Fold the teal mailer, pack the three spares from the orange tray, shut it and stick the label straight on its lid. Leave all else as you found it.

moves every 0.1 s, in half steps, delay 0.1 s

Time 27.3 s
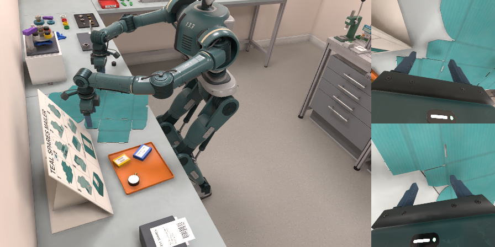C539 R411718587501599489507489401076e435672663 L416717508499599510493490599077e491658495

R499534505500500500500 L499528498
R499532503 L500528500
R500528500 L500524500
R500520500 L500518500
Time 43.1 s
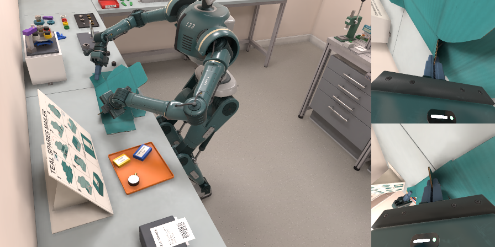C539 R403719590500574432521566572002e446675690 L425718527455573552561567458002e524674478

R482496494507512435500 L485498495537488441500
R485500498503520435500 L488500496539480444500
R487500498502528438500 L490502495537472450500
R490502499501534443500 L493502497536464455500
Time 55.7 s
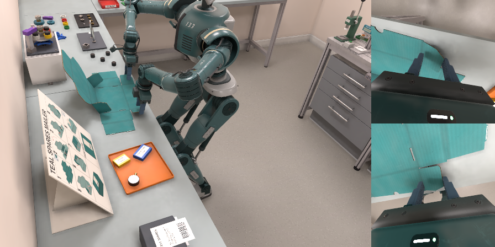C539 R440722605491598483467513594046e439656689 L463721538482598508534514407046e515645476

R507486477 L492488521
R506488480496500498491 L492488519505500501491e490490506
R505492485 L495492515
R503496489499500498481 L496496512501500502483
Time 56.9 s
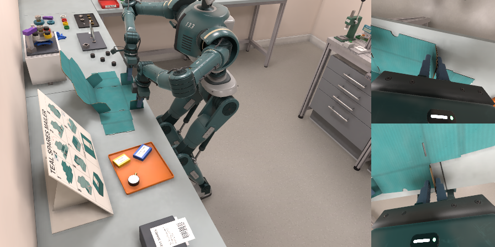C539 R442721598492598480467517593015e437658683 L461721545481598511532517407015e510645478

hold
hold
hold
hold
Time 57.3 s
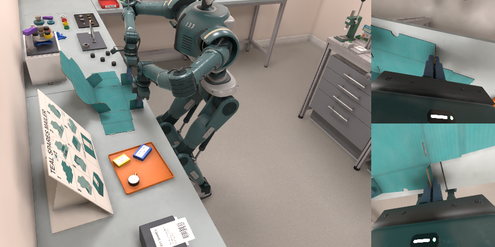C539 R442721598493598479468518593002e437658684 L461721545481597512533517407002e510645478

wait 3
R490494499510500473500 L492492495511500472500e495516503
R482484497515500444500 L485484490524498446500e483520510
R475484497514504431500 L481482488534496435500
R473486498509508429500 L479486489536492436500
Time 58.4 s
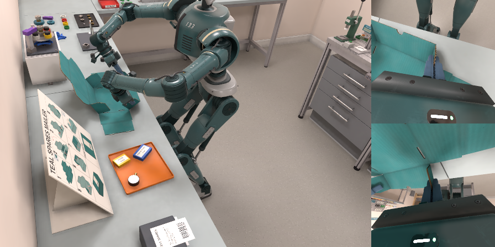C539 R435715597564575481496527596002e434664673 L454715541537575555557528423002e502657485

R476510503502556457500 L484508484525444464500
R480514505507564465500 L486512485515436467500
R485516507513570478500 L493516488503430475500
R491518508521572488500e535488586 L497518490492428479500e581488452
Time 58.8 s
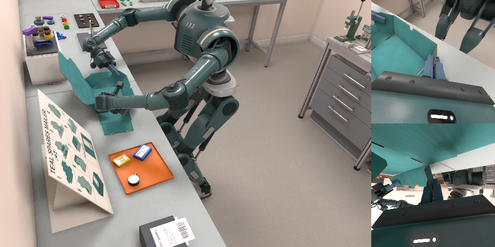C539 R431716598573552456536526590004e438669678 L452715538529552580584526452004e506664483

R498516508525572492500 L503516493483428480500
R502512508528572492500 L507512496481428476500
R506508506529568487500 L509510499482430471500
R508506505528566481500 L507506500488434465500
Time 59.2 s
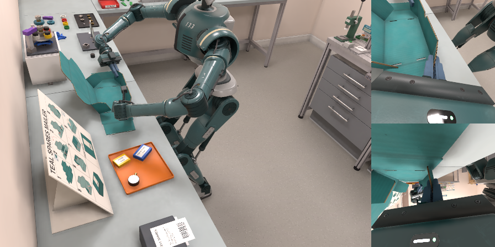C539 R429718600547555431578511562003e446666696 L452718536493554584599512501003e524661474

R505502501527562475500 L504504502495438461500
R505500497525558468500 L503500505498440457500
R504500495529556464500 L501500506497442453500e501458495
R503500493533552462500 L497500507497448448500
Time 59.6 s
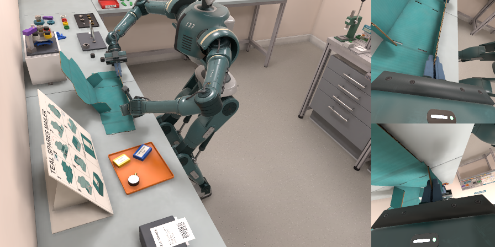C539 R430719601524561424597486520002e451661705 L453718535471561574588487546002e534656470

R499500491537544457500e472466477 L493500504498456443500
R495500491539534453500 L490500503498464438500
R489502490541526447500 L487502501500474434500
R487506489538518442500e469494465 L483504499504480430500e417478529
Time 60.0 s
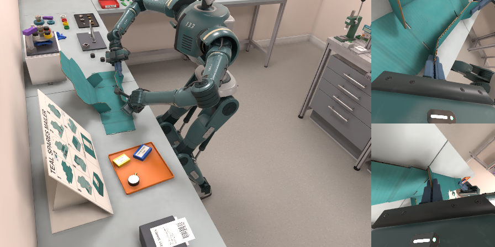C539 R430718600520571433588456479002e447655702 L452718536473571565555457571002e528647471

R482508490536512439500e452504424 L480508498509486429500e409494536
R482510490532508441500e454504420 L481508495512490434500
R488508491520506463500 L487506498509496460500
L493504500502498485500
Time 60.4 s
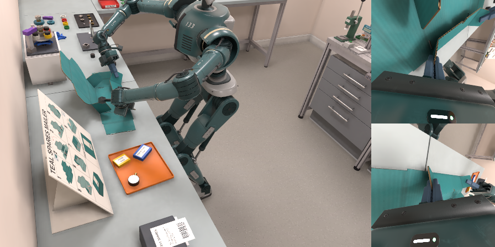C539 R427719598546572448559432457002e438655687 L448719536503572569518432571002e511646477

hold
hold
R509502504490496522500 L509502504496504524500
R516498507477490547500 L518498506490510550500
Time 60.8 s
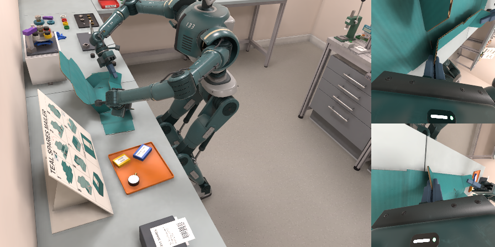C539 R426719597548572450555430454002e437655685 L448719535506572569514431571002e509647479

R521498508473480556500 L523498507488520561500
R520500509475470555500 L522500505487530559500
R515504510482458551500 L518504503483542550500e528496488
R511506510492448545500 L514506501479552538500e502492496
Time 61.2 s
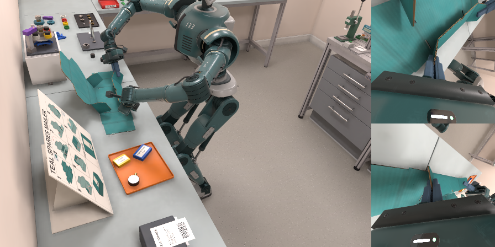C539 R429718599527575439582449474002e444655697 L451718536483574564548449572002e523646472

R505508509502440538500 L508506498475558529500e480492505
R500508504508436537500 L504508495471562522500e463490513
R494506501510438536500 L497506495472564519500e460486515
R493504500509440534500 L492504495475564520500
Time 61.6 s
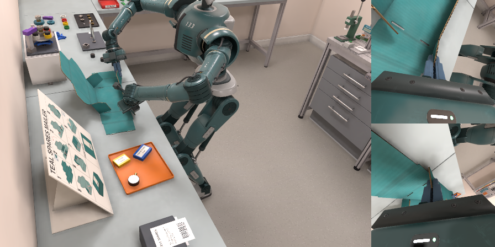C539 R430720601528580447596474512003e444654696 L453719535487581558582475552001e522645473

R492504495506442529500 L489502497479566520500
R491502493504444526500 L487502498483566518500
R490502492503446524500e478490460 L485502502483568515500
R489500490503448524500 L481500504483566515500
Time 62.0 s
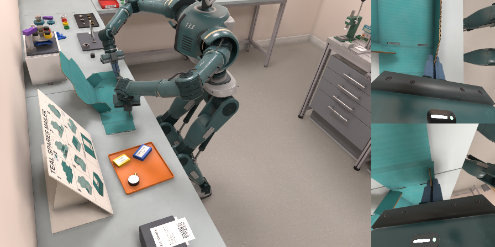C539 R428720601530587461586493550002e440654690 L452720534499587549599494511002e515645476

R491498489503454521500 L481498504485566514500
R494498490502458520500 L483498506487566513500
R494498490503462517500 L483498510486566511500
R497498490503464517500 L484496512485566509500e450488537
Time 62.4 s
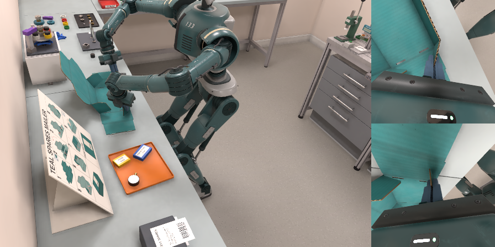C539 R427720600529591471563505577002e437653684 L448720534511592539592505462002e505645481

R498498492503468517500 L485496514485566509500e453486538
R498498492503470517500 L488496514485566509500e455486538
R499498494504474514500 L489496516484566508500e454482544
R499498494503476512500e491490482 L491498517484566505500e458484542
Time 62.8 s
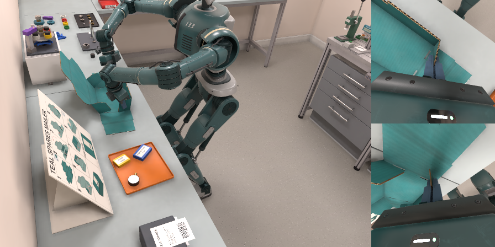C539 R426720598525594477541511590002e435652680 L445719538519596522562506422002e496643488

R499498494504480511500 L492498519483566503500
R498498497503484510500 L494498518485564502500
R499500498502488508500 L498500520484564500500
R499500498502490508500 L500500519486566499500
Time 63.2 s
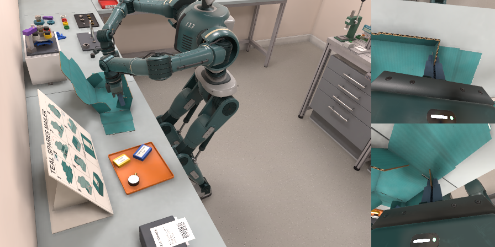C539 R426719597521596482526513596002e434650678 L444718542522598501518497402002e487640497

R499500498503492505500 L502502520485566498500
R500500500503492505500 L506502517486566497500
R498500501502494503500 L509502518486566497500
R500502500504492502500 L508502514488556496500
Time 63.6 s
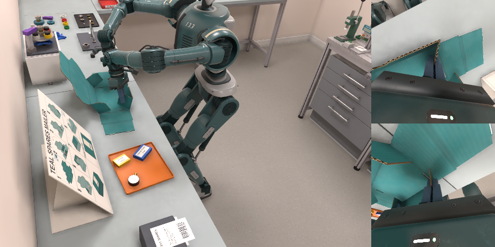C539 R426719596519597483519513597002e433650676 L444719546517596479469485406002e481638506

R499502494508470505500 L501500502500512500500e497492507
R499500487513448506500 L496498489512464504500
R499500482516436507500 L493496481518440506500
R501502483516434507500 L495496480518434506500
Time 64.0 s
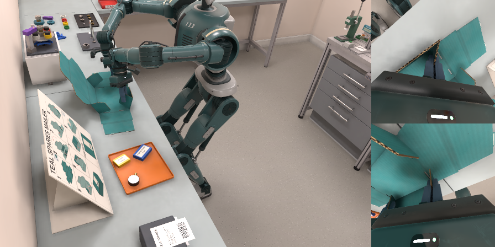C539 R426718594519598495492507599002e431649666 L445719547516596476465483408002e482638506

R504502484516434507500 L498498478518434506500
R507504484516432507500 L500498477518434506500
R510504485516432507500 L503500477515434505500
R512504486515432505500 L505500478515434505500
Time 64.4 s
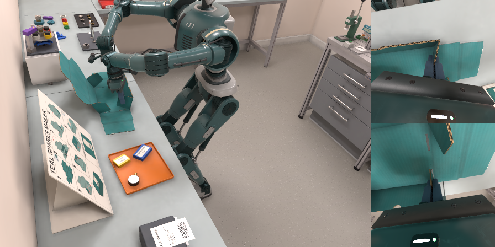C539 R427718590514598513452495588002e430648656 L444718543518598495507494400002e486639499

R513506487513432506500 L508502479515434505500e544500453
R514506489512434504500e502486457 L510502478514434503500
R516506492512434504500 L511502479514434503500
R515506493511442503500 L512504481513438502500
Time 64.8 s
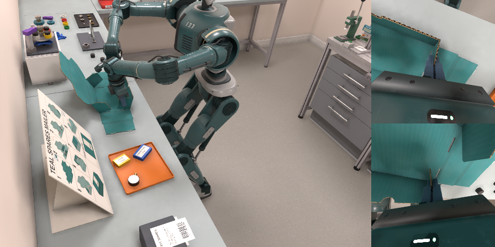C539 R431719587497596529415483549002e430645641 L446718539510598517557508418002e498640486

R503504498501486495500 L506506487507466496500
R489502504491536489500 L499506491502494492500
R479502512486560485500 L493504497498508489500
R480502514487564487500 L495504499498510489500
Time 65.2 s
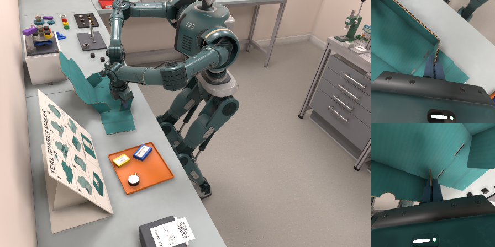C539 R430719587502595531415485551002e430646643 L446718537509597524571511431002e500642485

R481502516488566488500 L496504498498510489500
R484504516490566487500 L496504498498510489500
R485504518491566489500 L496504498498510489500
R488504519494566490500 L495504499498510489500
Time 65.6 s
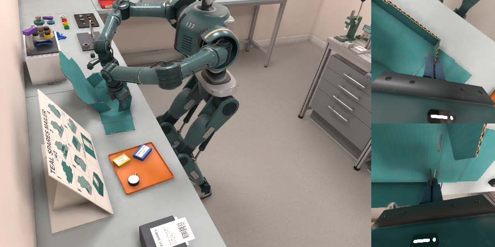C539 R427719589521596519444496583002e430649650 L445719538517596524566507425002e497643487

R491504520495568491500 L495504499498510489500
R492504519497564490500 L496504500499510491500
R496504512499540494500 L500502500499506494500
Re501496509 L500502500498502497500
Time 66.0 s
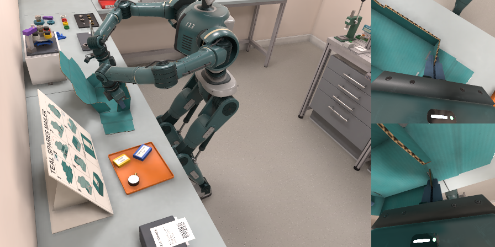C539 R425720593534594502490502599002e430652662 L444719538525594523560504420002e493645491

hold
hold
R500502500501500502528 L501500497497500499528
hold
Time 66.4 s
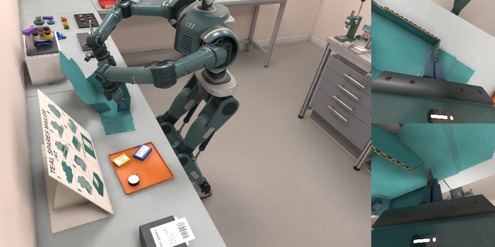C539 R425720594535594499496502600002e430651663 L444719538526594523559503420002e493645491

L500500500
hold
hold
hold
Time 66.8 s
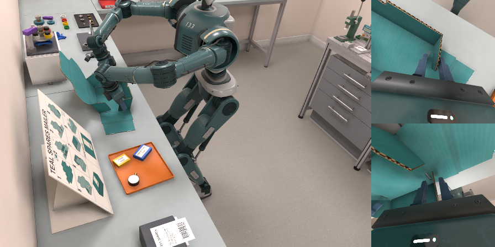C539 R425720594535594500496502600030e430651663 L444719538527594522559502419030e493645491

R497492499500500500506 L497492499500500500506
R484456500 L487456489
R468422505499498503512 L478422476499502503510
R462428534494490513500 L492428449497510514500
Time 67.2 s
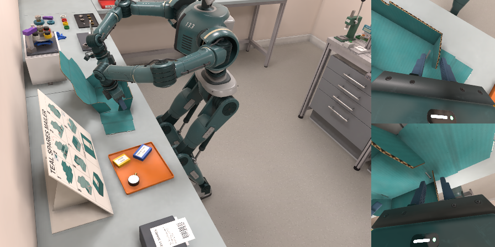C539 R423716594535594500495502600036e430650663 L443716537527594522559502419036e493643491

R460454566488482523500 L510454424493518523500e557462454
R458478581488478526500 L516478411494522529500e569476447
R453494582487476529500 L513496408492524530500e572492449
R453520570487476529500 L506522417492524530500e568508457
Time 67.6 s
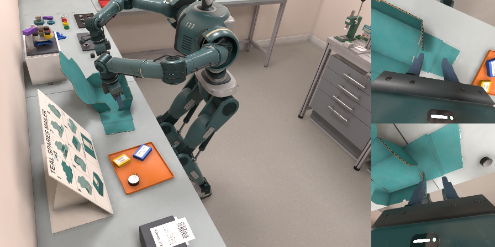C539 R413705608518598495481508598044e435643681 L444704519511598515547508412045e507636480

R460538554489478528500 L503538435493522527500e558512468
R479530531494486518500 L502528464496514516500e535510481
R493510509 L502510487
hold
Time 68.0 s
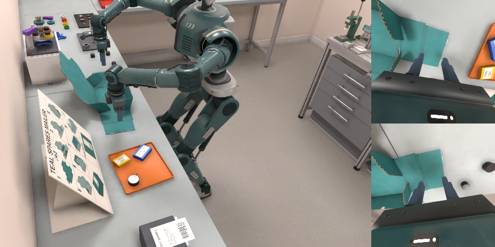C539 R407710617504599490467510594044e438645689 L445709508497599510534510406045e515638476

L500502500500500500500
hold
hold
R496526509 L502526492
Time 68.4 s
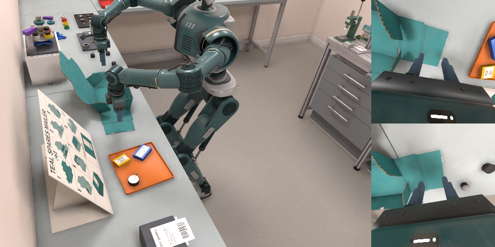C539 R407710617503599490467510594044e438645689 L445710508497599510533511406045e515638476

R492554519 L504554484
R494568518 L504566484
R498562508 L502562492
R499544503 L501544497
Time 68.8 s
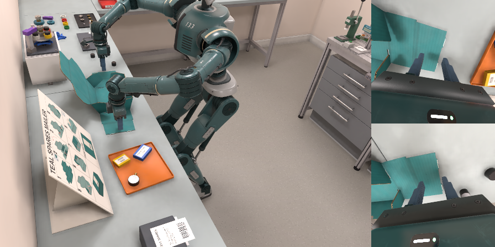C539 R406721620503599491467510594044e439649690 L446720505497599510533510406045e515642476

R500526500 L500526500
R500516500 L500516500
R500514500e498498497 L501514502
L500508500
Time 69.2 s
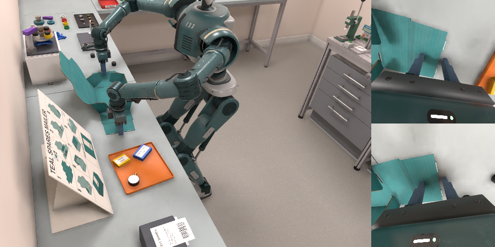C539 R405727620503599490467510594044e439652689 L446726505497599510533510406045e514645476

hold
R500506500
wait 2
R501504495 L497504507
R504500488 L496502512
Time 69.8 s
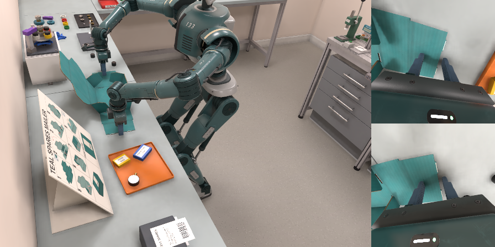C539 R405727620503600491467510594045e438651688 L446726505497600509533510406045e514646476

R506500482 L494500518
R505500485 L496500516
R502496492 L497498511
R503494493 L498494508
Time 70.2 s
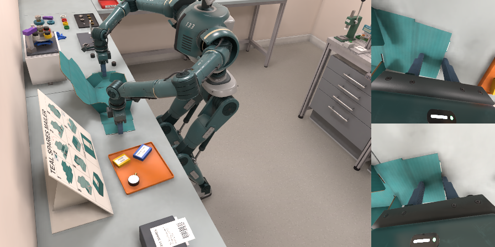C539 R406727618503600491467509594045e438651687 L445726507497600509534509406046e512646477

R503486493497498499500 L498486508
R503478493 L496478509
R503472489 L496472512
R504466484e498494497 L495466515e498480501
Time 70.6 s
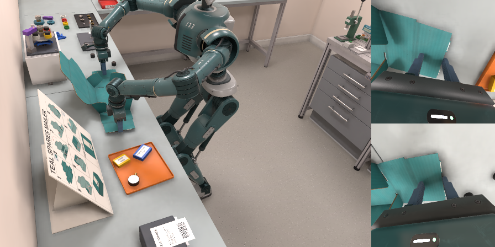C539 R406723618503600491467509594045e438650687 L445722507497600509534509406046e513644477

R508464479e496488493 L492464519
R509468476e495482491 L491466524
R511470472e495484491 L491470528
R513470467e492492484 L489470532
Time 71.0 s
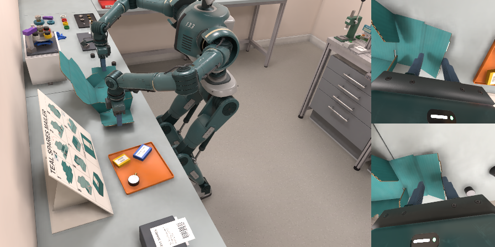C539 R407716615503600491467509594045e437646686 L444715511497600509534509406046e512640477

R513476464e491494482 L487474536
R513482467 L488480535
R507484484 L494484518
R499488505 L501488495
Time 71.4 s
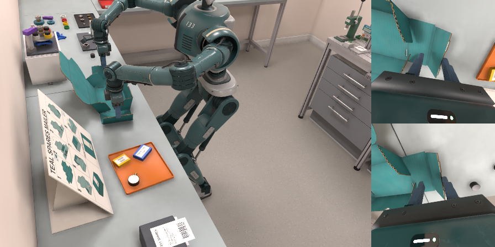C539 R409711609503600491467509594045e436645683 L442710516497600509533510406045e509638479

R488502531 L509502469
R485520544 L515520456
R485544544497500499500 L516542457503500501500
R488556535496500498500 L513556467504500502500
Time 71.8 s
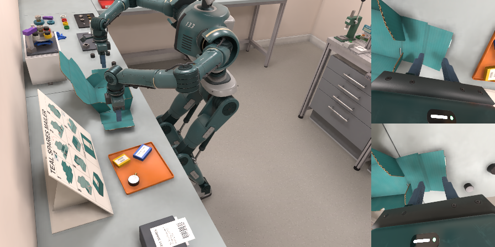C539 R407713616503599490467511594044e437646687 L444712509497599510533511406045e513639477

R494554518496500498500 L508556481504500502500
R500544500 L501544497503500501500
R505522485497500499500 L494522513503500501500
R507500477 L491500524
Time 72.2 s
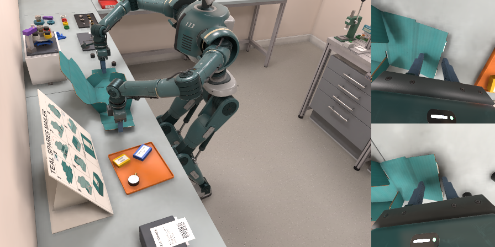C539 R406724619505599488467513593044e439650689 L445723506496599513533513407045e515644476

R507480477497500499500 L494480525501500502500
R509468476496500500500 L492468526504500502500e493482504
R513468467495500499500 L490468534505500501500
R513474467493500497488 L487472536505500501487
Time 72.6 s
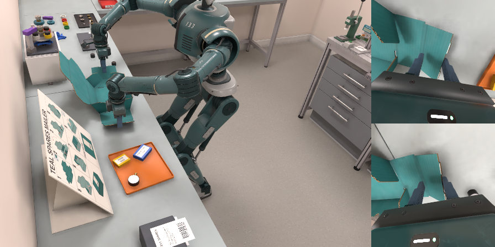C539 R407719614504599486467515593045e438650688 L444718511495599514533515407045e513643476

R511482472 L490484530505502501500
R508494481497500499482 L494494518503500501477
R504502488 L497502511
R502506492500500500491 L498504508500500500488
